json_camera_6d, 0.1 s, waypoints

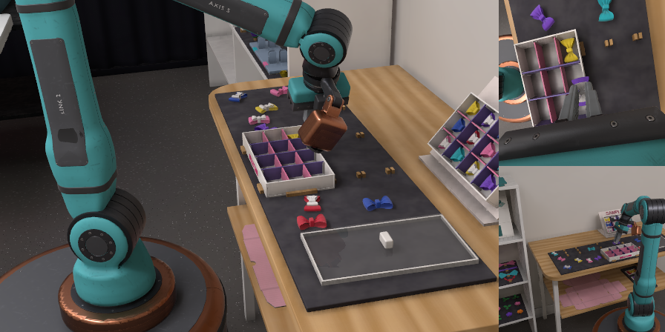R 129 -79 1423, -4 67 74, 98 -14 17, 12. Camera 658, -5 -89 -45
{"arm": {"position": [0.129, -0.079, 1.423], "rotation": [-0.216, -0.729, 0.649, 0.976, -0.136, 0.171], "gripper": 0.012}}

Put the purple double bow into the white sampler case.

{"arm": {"position": [0.110, -0.080, 1.445], "rotation": [-0.198, -0.736, 0.648, 0.980, -0.127, 0.156], "gripper": 0.010}}
